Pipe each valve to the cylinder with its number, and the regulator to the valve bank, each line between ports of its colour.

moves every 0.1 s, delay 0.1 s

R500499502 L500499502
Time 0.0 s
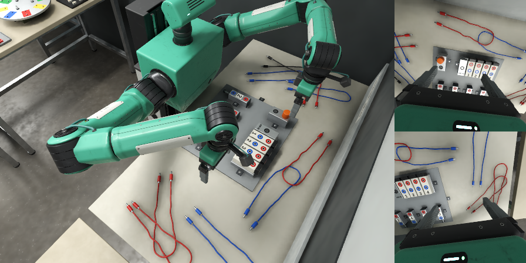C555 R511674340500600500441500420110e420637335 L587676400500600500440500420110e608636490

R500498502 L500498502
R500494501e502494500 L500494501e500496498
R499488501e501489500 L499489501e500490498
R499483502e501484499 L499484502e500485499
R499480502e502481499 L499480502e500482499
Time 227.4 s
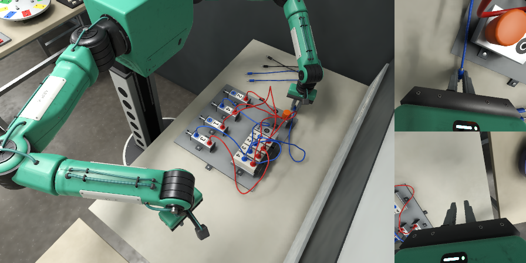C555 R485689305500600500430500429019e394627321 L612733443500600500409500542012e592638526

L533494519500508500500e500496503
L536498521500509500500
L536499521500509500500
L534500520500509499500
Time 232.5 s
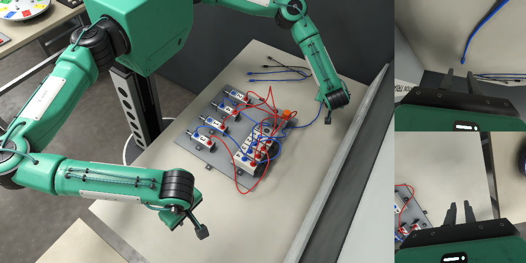C555 R485689305500600500430500429019e393627321 L645723447531568566410500543034e587639485

L492499490510496496500
L495499497505498498500
hold
hold
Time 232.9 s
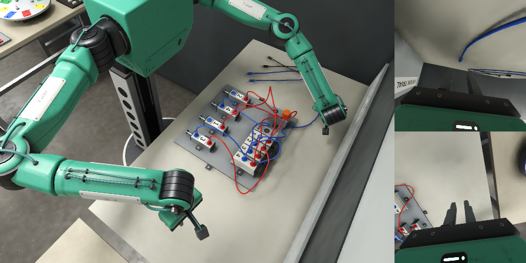C555 R485689305500600500430500429019e393627321 L642723443531557576408500538034e580647471

L500500502500500500500
hold
hold
L502504509500501500497
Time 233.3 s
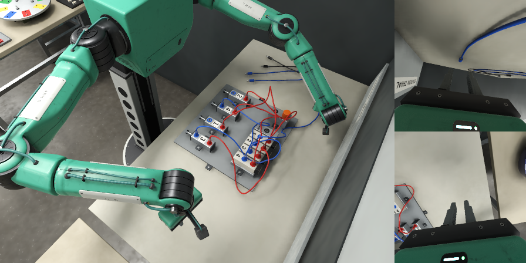C555 R485689305500600500430500429019e393627321 L642723443531557576408500538034e579647470

L506509519
L509513527
L510515529500501500497
L508517524
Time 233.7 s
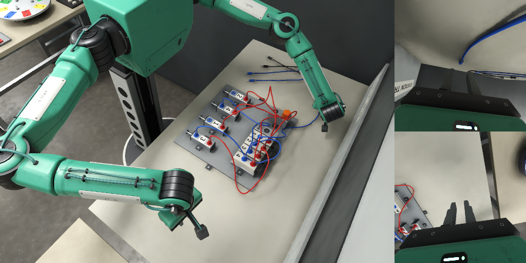C555 R485689305500600500430500429019e393627321 L645728451532557576408500539028e581649475

L506517517
L503515510
L500513504
L498508502
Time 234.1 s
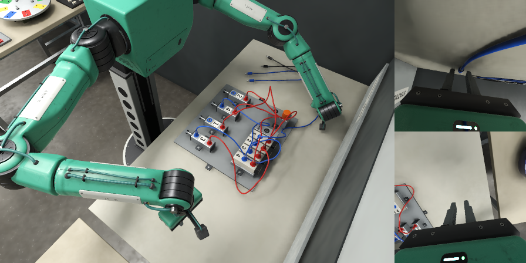C555 R485689305500600500430500429019e393627321 L648734456532557576408500540028e582653478

hold
L499502502499501500500
hold
hold
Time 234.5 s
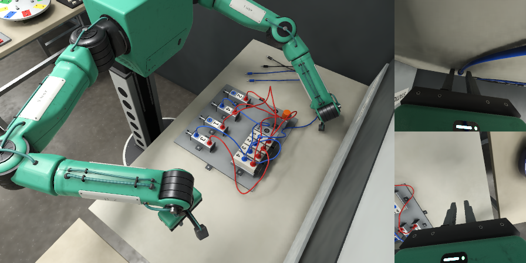C555 R485689305500600500430501429019e393627321 L648736456533557575409500540028e581655478

L499502502500500500472
hold
hold
hold
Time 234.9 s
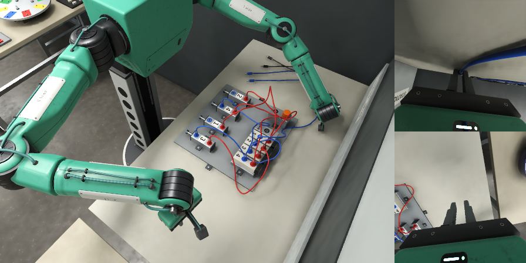C555 R485689305500600500430501429019e394627321 L647736456533556576409500540012e581655477

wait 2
L499490502498500501500
L498477502
L492463503495501502500
L483455503492502504500e521453535
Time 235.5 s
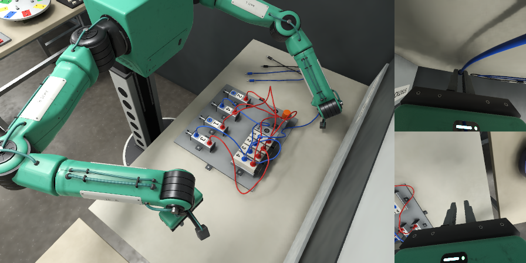C555 R486689305500600500430500428019e394627321 L647730456533558574409500541011e584650481

L478449504489503505500e519449542
Re504502498 L476450503487504506500e513454544
L475449503487504507500e508459546
L475450503487504508500e504466544
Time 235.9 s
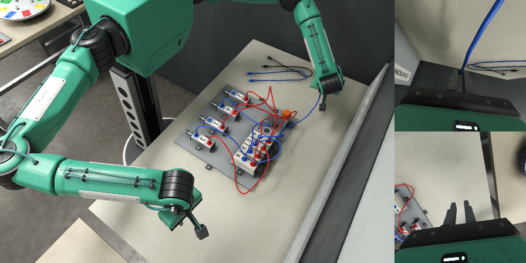C555 R485688305500600500430501429019e393627321 L638709457533572561411501546011e592629500

L472453503487504508500e501473542
L467456503486505509500e498476544
L458467503484505510500
L448479504483506511500
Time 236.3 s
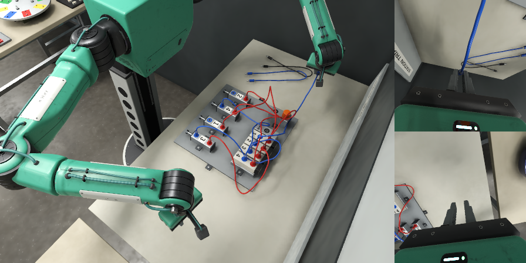C555 R485689305500600500430500429019e393627321 L625690458527586543415500553011e593615520

L443491504483506512500
L440498504483506513500e493506540
L440501504483506513500e491506539
L439501504483506514500e490508536
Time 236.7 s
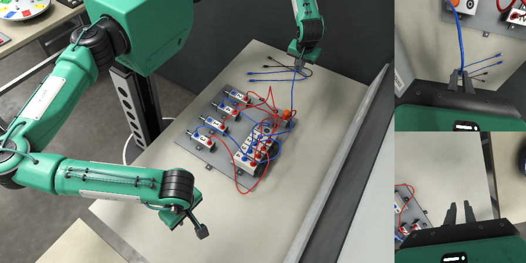C555 R485688305500600500430500429019e393627321 L601687460514597518420500560011e590615540

L438501504484506514500
L439500505484507514500
L438502505484507515500
L440505504485506515500
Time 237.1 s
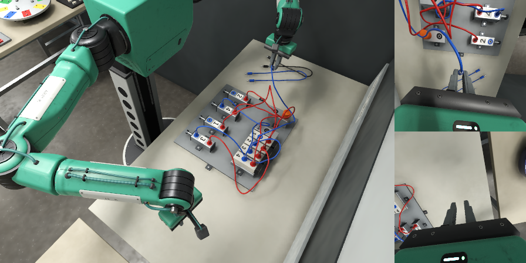C555 R485689305500600500430500429019e394627321 L575687462496600494427501568011e586619556

L442515504485506516500
L447525504485507516500e488517522
L455535503485507516500e490517517
L462542503487506514500
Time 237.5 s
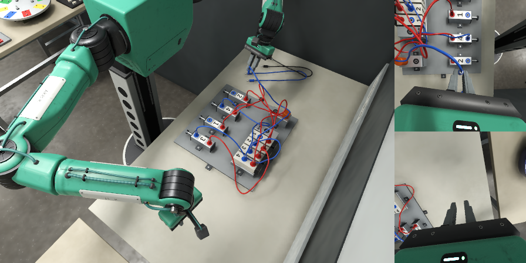C555 R485689305500600500430500429019e394627321 L552695464472593475434500575011e580626567

L472544502490504511500
L480541502493503508500
L489534502
L496524502499500501500
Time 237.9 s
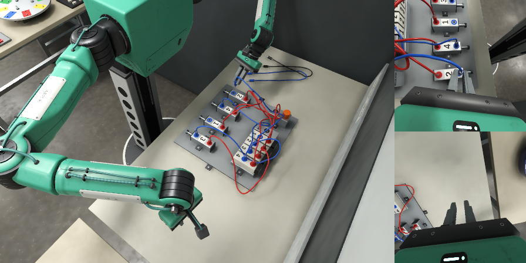C555 R485688305500600500430500429019e394627321 L541713464456583466438500579011e579634570

L499512501
hold
hold
hold
hold
